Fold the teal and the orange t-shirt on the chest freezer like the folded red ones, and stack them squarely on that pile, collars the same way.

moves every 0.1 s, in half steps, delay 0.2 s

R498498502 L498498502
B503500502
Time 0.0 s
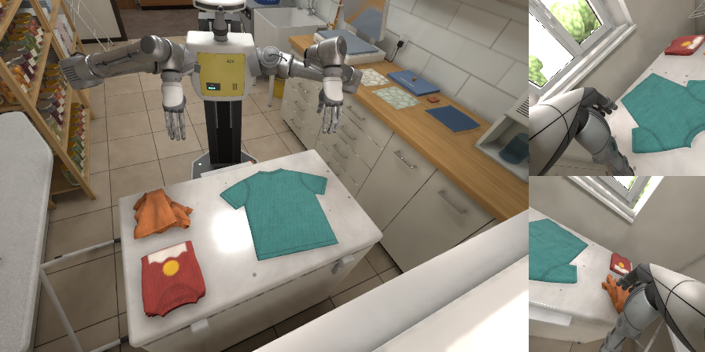C548 R433641433500600500514500401104t509490633i525612635m507613635r489613631e346613463 L560630443500600500486500599103t509510633i525388635m506387635r489387631e604631524

B510502509
R500500500 B521504517
B531505524
B539507531
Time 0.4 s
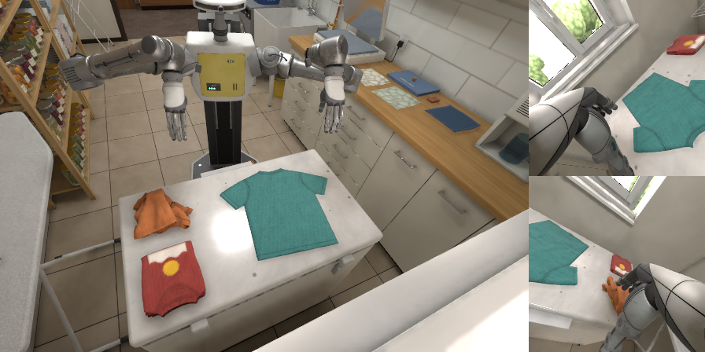C548 R435640432500600500515500401104t509490633i525612635m507613635r489613631e348613460 L562630443500600500485500599103t509510633i525388635m506387635r489387631e605631524

B544508536
L500496506 B548509540
B550510541
B549510540
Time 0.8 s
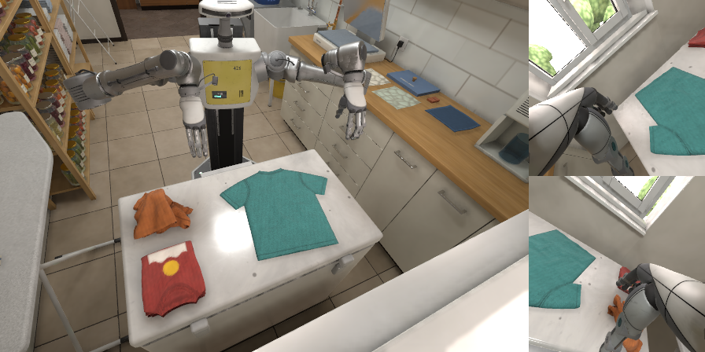C548 R457641412500600500525500403104t509490633i525612635m507613635r489613631e364613435 L581631436500600500475500597103t509510633i525388635m506387635r489387631e614631522

B546509538
B540507534
B534506528
B525504520
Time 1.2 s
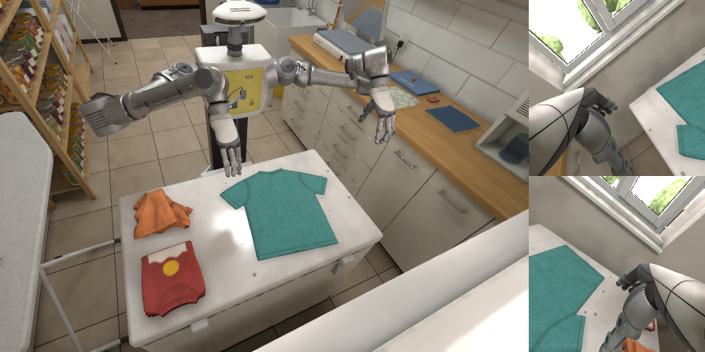C548 R481641396500600500535501406104t509490633i525612635m507613635r489613631e388613405 L602631433500600500465499594103t509510633i525388635m506387635r489387631e626631522

B515503512
hold
hold
hold
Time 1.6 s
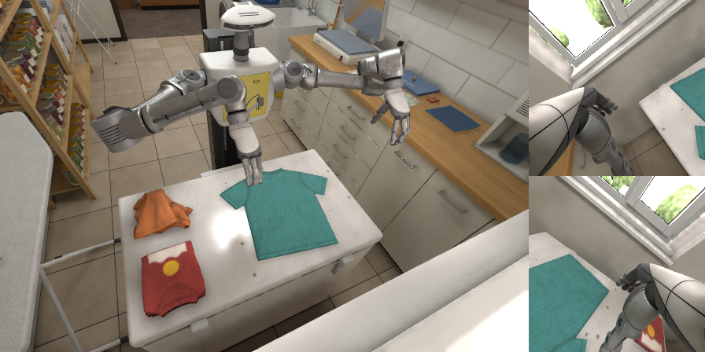C548 R496641387499600500541501409104t509490633i525612635m507613635r489613631e403613390 L615631432500600500459500591103t509510633i525388635m506387635r489387631e633631523

hold
hold
hold
hold
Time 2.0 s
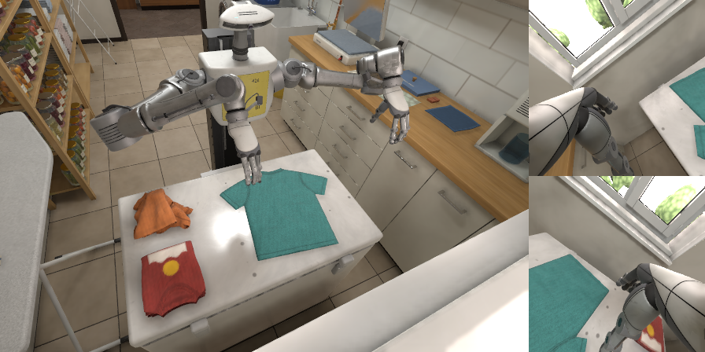C548 R495641387500600500541500409104t509490633i525612635m507613635r489613631e403613390 L614630433500600500458500591103t509510633i525388635m506387635r489387631e633631523

hold
L496498503
R502502505503500499500
R508510515507498495500e503506499
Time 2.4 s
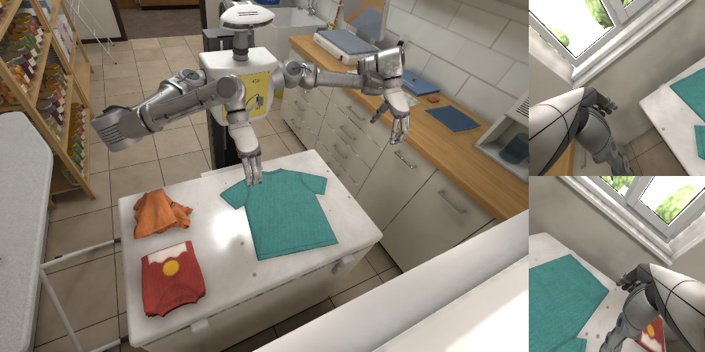C548 R496641387500600500541500409104t509490633i525612635m507613635r489613631e403613390 L614630433500600500458500591103t509510633i525388635m506387635r489387631e633631523

R513516531513496491500e496504500
R517522547522496487500e493506501
R522526563531496482500e493510501
R528528577540496478500e491518500
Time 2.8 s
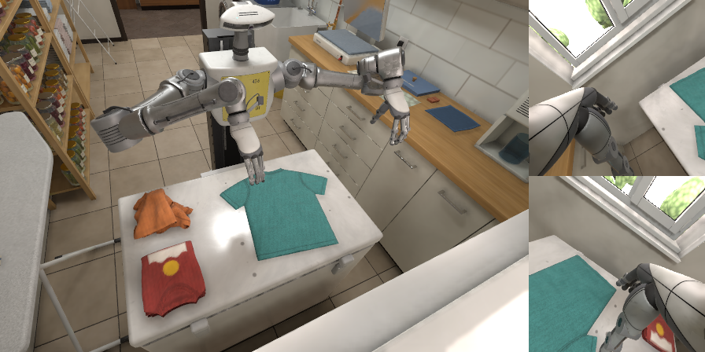C548 R498643391503600506543504410104t509490633i525612635m507613635r489613631e403613390 L615631432500600500458500591103t509510633i525388635m506387635r489387631e633631523

R529526593550498476500e493518501
R529520607562504476500e488520501
R528506617574510475500e486522502
R527490622585516474500e482520504
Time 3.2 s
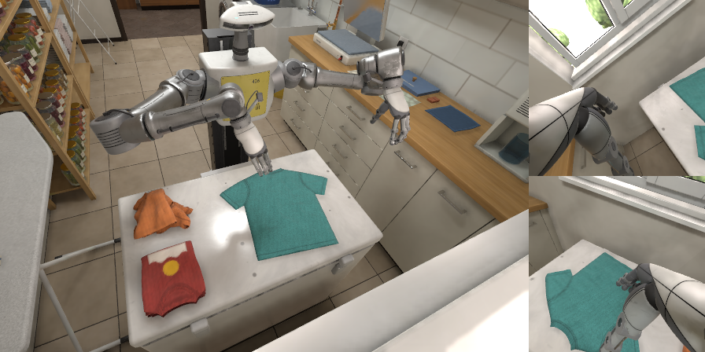C548 R505649412519590540547527416104t509490633i525612635m507613635r489613631e402616390 L614631432500600500458500591103t509510633i525388635m506387635r489387631e633631523

R527470615595526477500e478524504
R526452599606534482500e481528506
R530436574615542489500e481526506
R538426540623552496500e479526505
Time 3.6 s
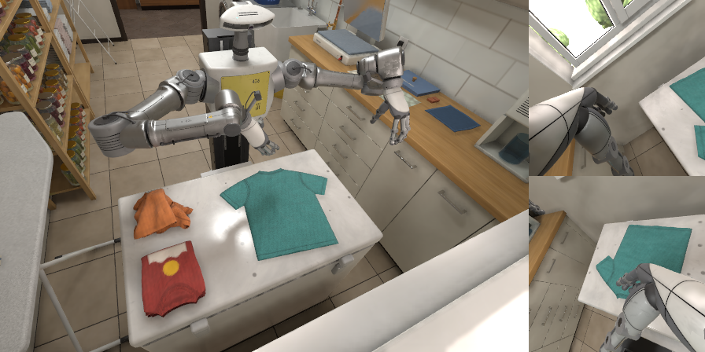C548 R513644438541544580544567440104t509490633i525612635m507613635r489613631e399619391 L614631432500600500458500591103t509510633i525388635m506387635r489387631e633631523

R546422499627558502500e483530503
R551424457633564507500e492534503
R557434419636566511500e500540496
R562452392637566514500e519546489
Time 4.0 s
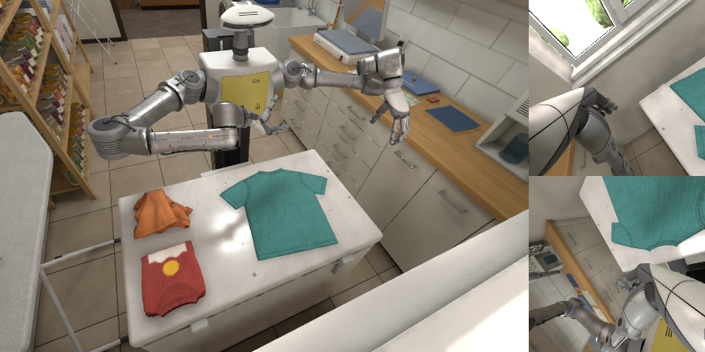C548 R522627445569480570533594495104t509490633i525612635m507613635r489613631e395623392 L614631432500600500458500591103t509510633i525388635m506387635r489387631e633631523

R562468374637566514500e531544487
R558488373635564513500e548546484
R553512383633560516500e558548483
R546532402630554517500e571548485
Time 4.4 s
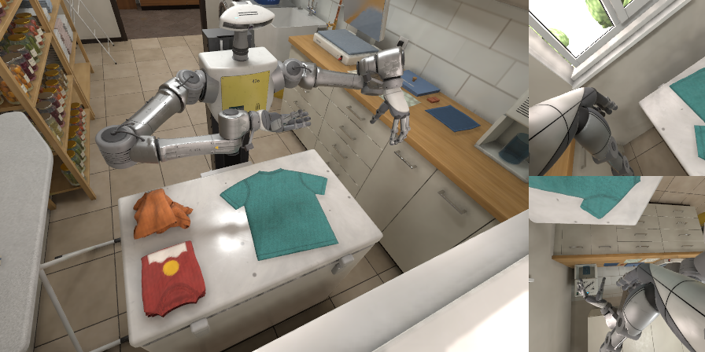C548 R537615419589455489540565565104t509490633i525612635m507613635r489613631e399630390 L614631432500600500458500591103t509510633i525388635m506387635r489387631e633631523

R540552426625550519500e576546487
R529568456618546524500e574546491
R521580486612542528500e573544494
R512584513601538531500e571538498
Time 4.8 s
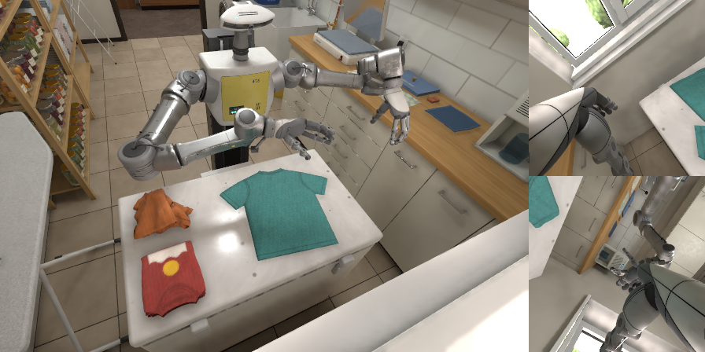C548 R547624395574510434567498574104t509490633i525612635m507613635r489613631e413639387 L615631432500600500458500591103t509510633i525388635m506387635r489387631e633631523

R501582534589532537500e571534502
R492574550579528538500e565530504
R486562558569524537500e555526506
R481550560556518535500e548520507
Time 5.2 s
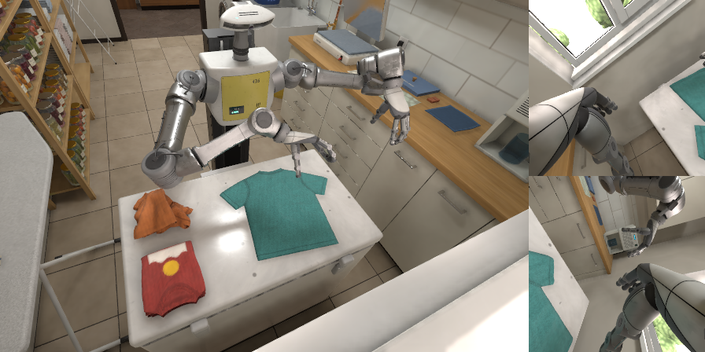C548 R549647398542579454590472534104t509490633i525612635m507613635r489613631e428647387 L615631432500600500458500591103t509510633i525388635m506387635r489387631e633631523

R478538556545514534500e544516507
R476528551535512532500e538514506
R478518543527508525500e530512507
R484512532520504519500e524508506
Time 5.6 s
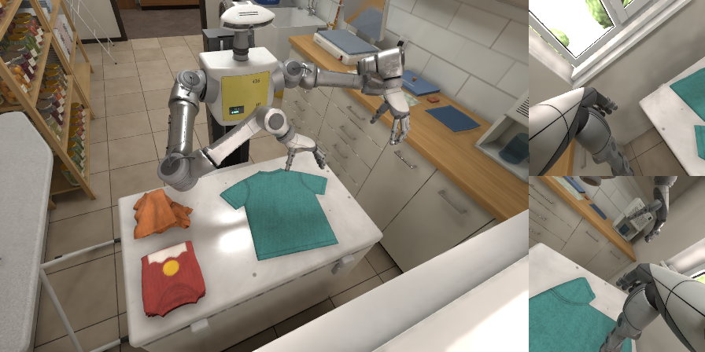C548 R544659411513598487599488513104t509490633i525612635m507613635r489613631e438652388 L615631432500600500458500591103t509510633i525388635m506387635r489387631e633631523

R487506520512502513500e514506503
R492502512506502505500
hold
R497498501500500500500
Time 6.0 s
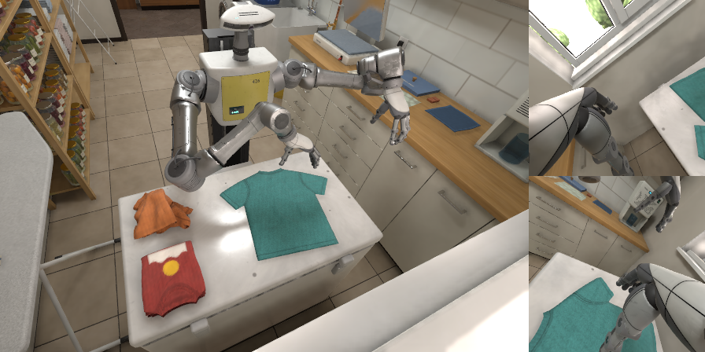C548 R541662418500600500600500509104t509490633i525612635m507613635r489613631e443654389 L615631433500600500458500591103t509510633i525388635m506387635r489387631e633631523

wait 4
R495498502
R495496502
hold
hold
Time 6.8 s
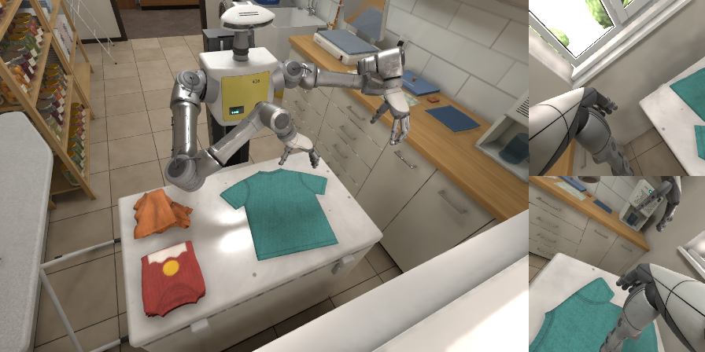C548 R540662418500600500600500508104t509490633i525612635m507613635r489613631e443654389 L615631432500600500458500591103t509510633i525388635m506387635r489387631e633631523

hold
R503500504t500502501i500497501m500497500r500497500 L494498495500506500500t500497501i500503501m500503500r500503500
R509502505t501506501i500494501m500494500r500494500 L488500487500512500500t501494501i500506501m500506500r500506500
R513504505500498500500t501509500i500491500m500491500r500491500 L485502481500516500500t501491500i500509500m500509500r500509500
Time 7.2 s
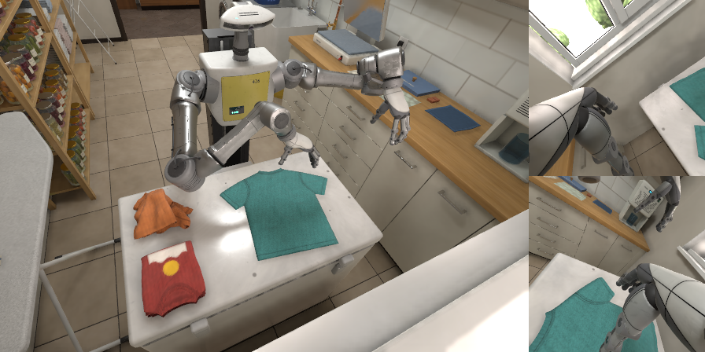C548 R540661418500600500600500508104t509490633i525612635m507613635r489613631e443654389 L615631432500600500458500591103t509510633i525388635m506387635r489387631e633631523

R515506506t502510500i500490499m500490500r500490500 L484504478500518500500t502490500i500510500m500510500r500510500
R515506506500498500500t502510500i500491499m500489500r500489500 L481506475500520500500t502491499i500509499m500511500r500511500
R515506506500496500500t502510500i500491500m500489500r500489500 L480508474500522500500t502491500i500510500m500511500r500511500
R519508507t502511500i500490500m500489500r500489500 L479512471498526499500t502490500i500510500m500511500r500511500
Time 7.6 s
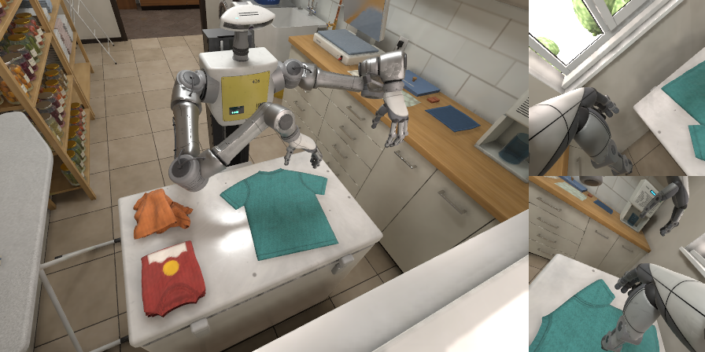C548 R544663419500600500600500509087t510499634i525602635m506603635r489604631e446655390 L612632428500600501469499595087t510500634i525398636m506397635r489396631e633632519

R520510508498498499500t502511500i500489500m500489500r500489500 L478514468498526499500t502489500i500510500m500511500r500511500
R520512508498498499500t502511500i500489500m500489500r500489500 L477516466500528500500t502489500i500511500m500511500r500511500
R520512508501496498500t500500501i500498500m500497500r500494500 L474518462500530500500t502489500i500511500m500511500r500511500
R521512506501496498500t500510499i500494499m500497499r500495500 L472524459500530500500t501491501i500511500m500511500r500511500
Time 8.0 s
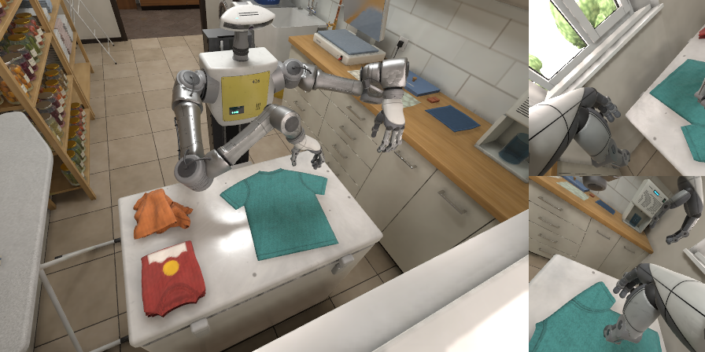C548 R549665420499600500599501512057t513514634i525588635m506588635r489588631e450655390 L608635421500600501490499600058t513486634i525412635m506413635r489412631e632636513

R521514506500496500500t500499500i500499500m500499500r500499500 L472526459497532501500t501491501i500505500m500505500r500505500
R522514509500496500500t501503499i500495500m500495500r500497500 L473528457497534501500t500498500i500505500m500505500r500505500
R522514509t500502500i500499500m500500501 L471532456500534500500t501497500i500503500
R521516506499496497500t502521496i499490499m500496499 L467536454500534500500t500496499i500503500
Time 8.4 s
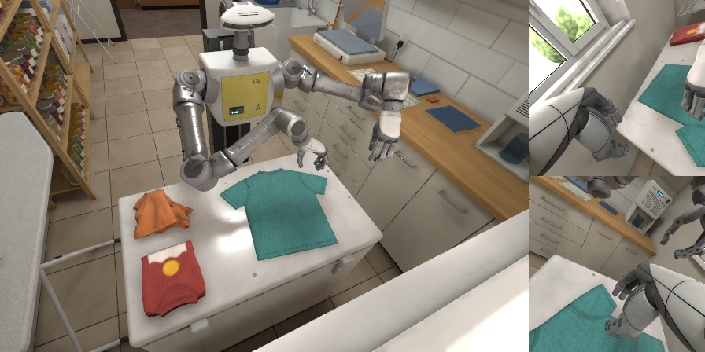C548 R554668422499600500599501515047t513519634i525582635m506583635r489582631e454657392 L602641411500600500515500599035t514475635i525423636m506424635r489423631e629640505

R520518506t500500501i500500501m500499500 L468536452498534499500t501487497i499507498m500503499
R519518507500496500500t500500501i500500501 L469538451498534499500t500499500i500501500m500501500
R520518508500496500500t498491502m500500501 L466540451500534500500i500499500m500499500
R520520508500496500500m500499500 L466542451499534502500m500499500
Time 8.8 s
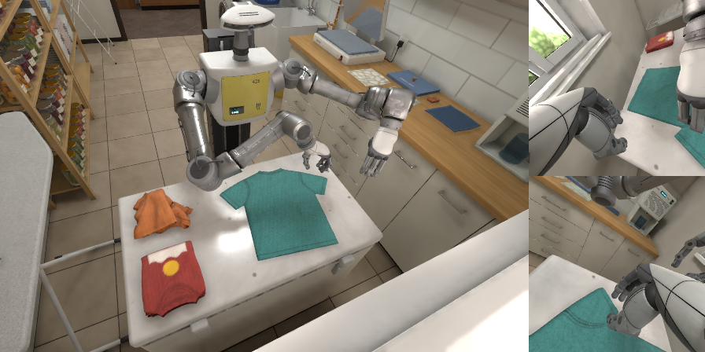C548 R559672423500600500599500517035t515527633i524578635m506580635r489580631e458658394 L596649401500600501540499592022t516467633i524429635m506427635r489426631e626645495

R518520505500496500500 L467544450497536501500m500499500
R518520505499496497500 L469544451498536499500
R515520506 L468544452498534499500
R512520506500498500500 L468544452498532499500
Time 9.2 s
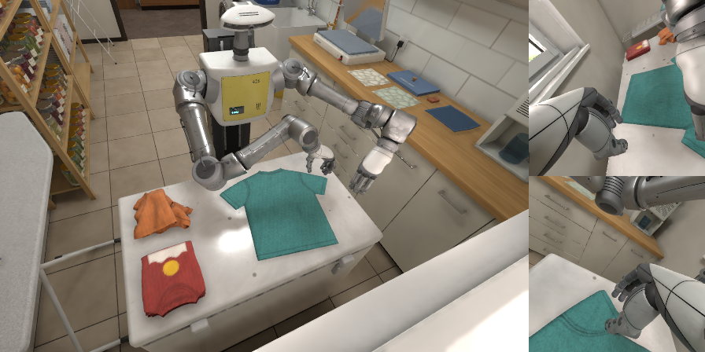C548 R564677424499600500598501521041t514522635i524579636m506580635r489580631e462660395 L590659389500600500563500577029t515472634i525427635m506426635r489426631e620649484

R512518506500496500500 L468544452498532499500
R513518505 L469542455500530500500
R512520504 L471540456498528499500
R510522503498498499500 L472542459498526499500
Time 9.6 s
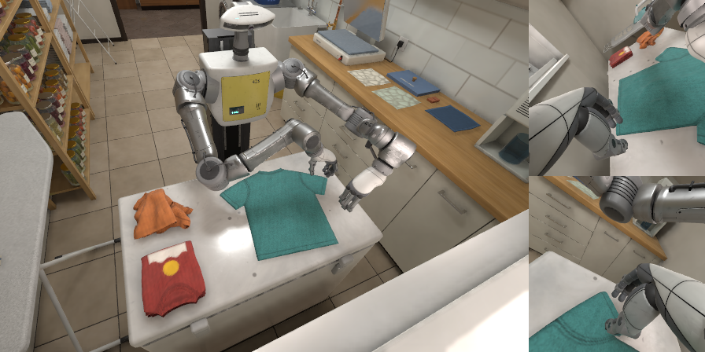C548 R568682425499600500597500523041t514522635i524579636m506580635r489580631e464662397 L583669378500600500581500559029t515472634i525427635m506426635r489426631e611651473

R509520505 L474542460498524499500
R508518506501498498500 L474544462500522500500
R507518504 L474544462499520497500
R505516503500498500500 L477542466499518497500
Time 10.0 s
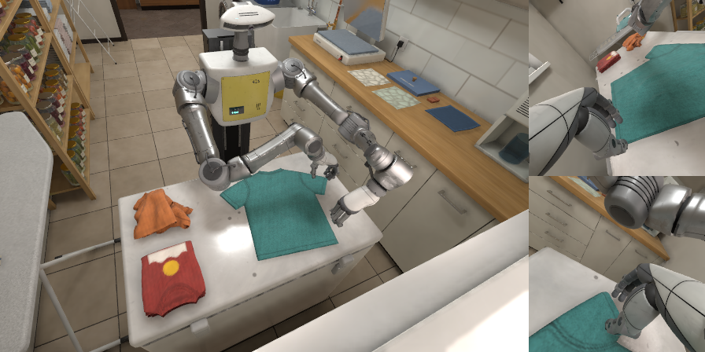C548 R571687426500600500597500524041t514522635i524579636m506580635r489580631e466664399 L578679369499600500591501542029t515472634i525427635m506426635r489426631e602650462

R504514502 L480538469498516499500
R504512502 L481532475498512499500
R503510504 L483528480498510499500
L489514490
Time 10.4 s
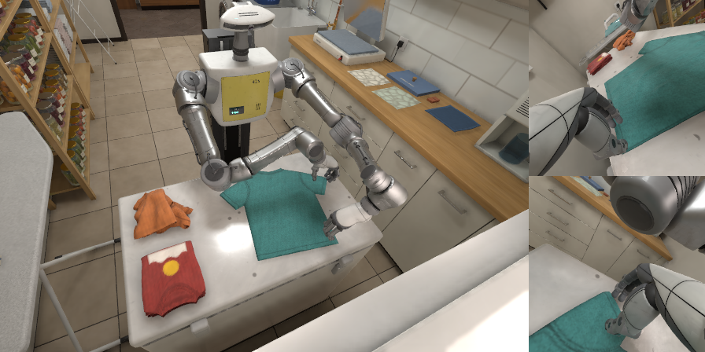C548 R572691426500600500597500525041t514522635i524579636m506580635r489580631e467666400 L574689361499600500596501529029t515472634i525427635m506426635r489426631e590648451

R499500502 L496502500499502497500
hold
L497498505500500500500
hold
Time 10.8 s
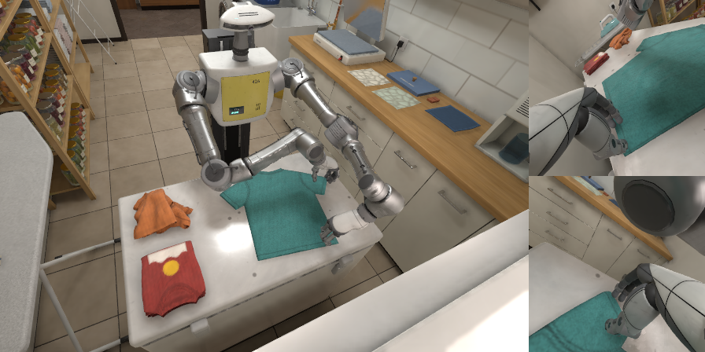C548 R573692426500600500597500525041t514522635i524579636m506580635r489580631e467667401 L572692358500600500597500526029t515472634i525427635m506426635r489426631e583646447

hold
hold
hold
L496496507
L495494509
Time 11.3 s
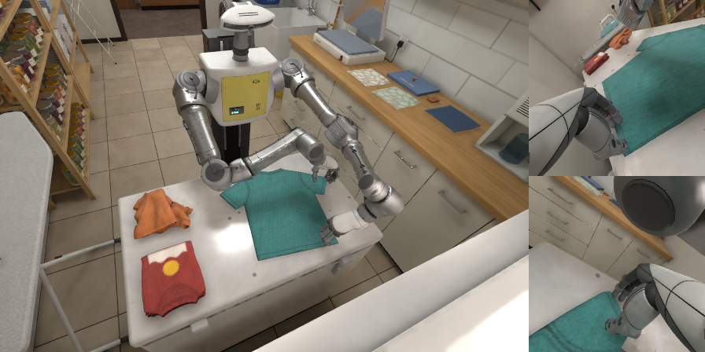C548 R573692426500600500597500525041t514522635i524579636m506580635r489580631e467667401 L572692358500600500597500526029t515472634i525427635m506426635r489426631e583646447

hold
L495496504
hold
hold
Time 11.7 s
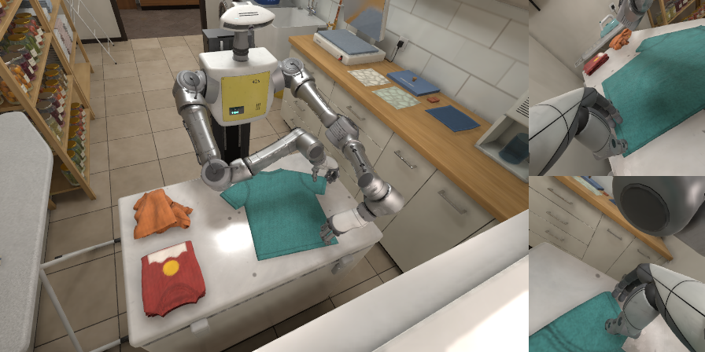C548 R573692426500600500597500525041t514522635i524579636m506580635r489580631e467667401 L572692359500600500597500526029t515472634i525427635m506426635r489426631e584647448

hold
Re495466484
Re489434469
Re488420467
Re490414470
R497498501e496416478
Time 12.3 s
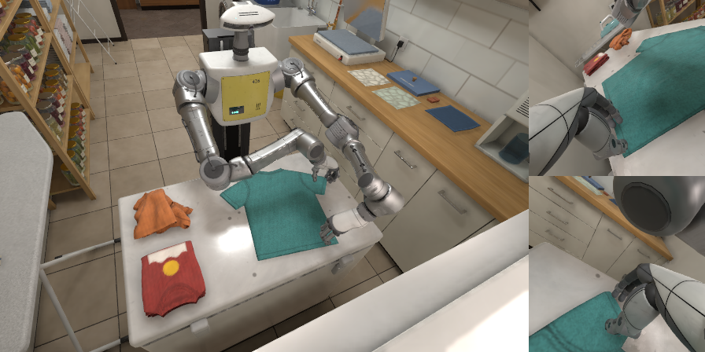C548 R573692426500600500597500525041t514522635i524579636m506580635r489580631e466660397 L572691359500600500597500526029t515472634i525427635m506426635r489426631e584646448

Re495450488
hold
hold
hold
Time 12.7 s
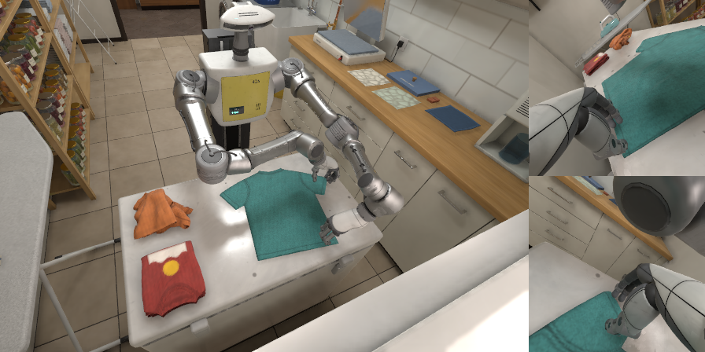C548 R573692426500600500597500525041t514522635i524579636m506580635r489580631e465644393 L572691359500600500597500526029t515472634i525427635m506426635r489426631e584646448

hold
L497500505
R499504502500498500500 L500504504
R499508502 L502508501
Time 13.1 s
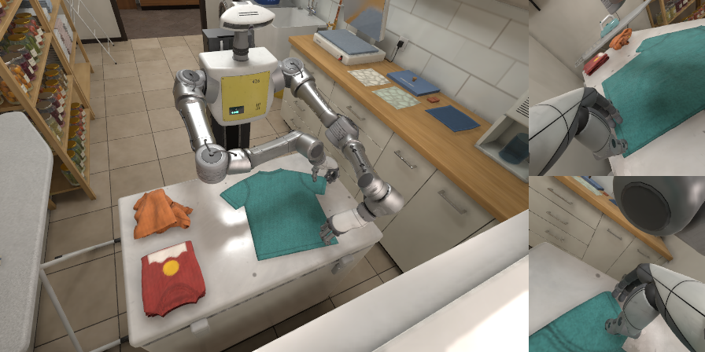C548 R573692426500600500597500525041t514522635i524579636m506580635r489580631e465644393 L572692359500600500597500526029t515472634i525427635m506426635r489426631e584646448

R497506501 L500508500
R497506501 L496506503
R499508502 L497504505
R499508502 L497506505
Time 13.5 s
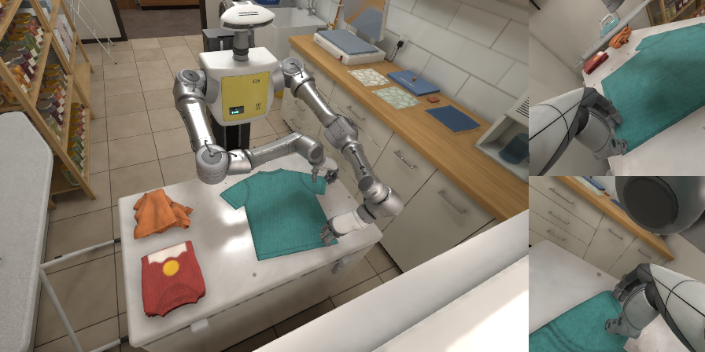C548 R573694426500600500597500526041t514522635i524579636m506580635r489580631e465645393 L573694359500600500597500526029t515472634i525427635m506426635r489426631e583646447

R497506501 L497506505
R496504503 L497504505
R498504504 L498504504
R499504502 L498504504
